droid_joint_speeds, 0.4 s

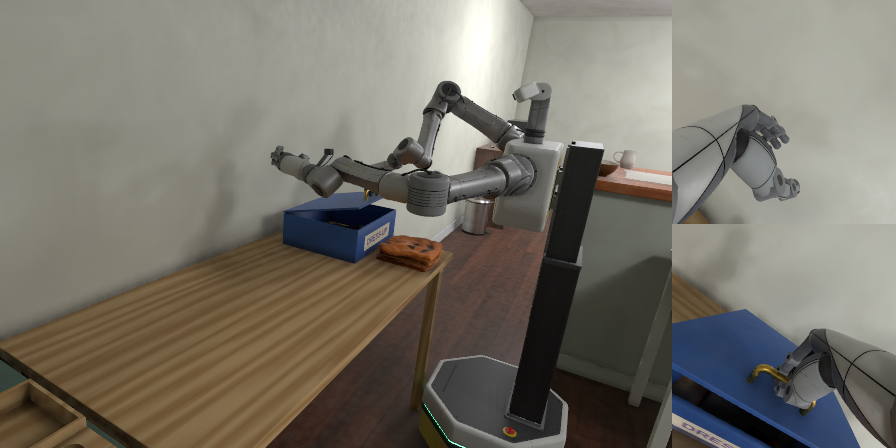R joints 120 25 -113 116 57 -66 130, 602 105 1013, 15 0 -99, 99 -1 15, 0, tips 17 43 133, 26 54 136, 6 51 133, -11 54 130. L joints 41 82 -39 99 124 11 50, 761 427 1179, 56 -82 10, -81 -57 -14, 57, tips 13 -14 134, 25 -87 135, 6 -87 135, -11 -88 131. Torso joints 691. Base. Camera -85 1692 1426, 44 -84 -31, -87 -48 7

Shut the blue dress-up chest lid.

[-0.07, -0.09, -0.09, 0.04, -0.19, -0.06, 0.20, 1.00, 0.000, 0.000, 0.000, -0.001, -0.004, -0.002, 0.000, 0.000, 0.000, 0.000, 0.000, 0.000, 0.00, 0.00, 0.00, 0.00, 0.00, 0.00, 0.00, 0.45, 0.000, 0.000, 0.000, 0.000, 0.000, 0.000, 0.000, 0.000, 0.000, 0.000, 0.000, 0.000, 0.001, 0.000, 0.000, 0.000]
